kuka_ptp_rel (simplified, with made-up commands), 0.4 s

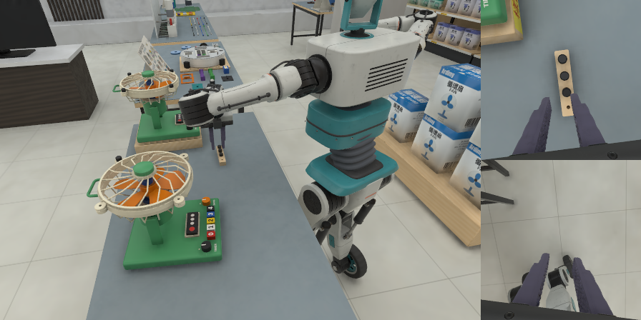R joints 115 69 -114 127 -83 84 -90, 353 -285 211, 0 0 -100, -55 -83 0, 38. L joints 49 81 -68 118 73 -70 20, 379 368 81, 12 -4 -99, -32 -95 0, 32. Torso joints 387. Base. Camera -579 794 756, 71 -39 -59, -50 -86 -2

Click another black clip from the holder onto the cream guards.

R: PTP_REL {A1 -0.05, A2 0.00, A3 -0.03, A4 -0.06, A5 -0.03, A6 -0.04, A7 -0.06}
L: PTP_REL {A1 1.75, A2 -2.81, A3 -2.56, A4 -0.35, A5 -2.02, A6 -0.48, A7 1.61}
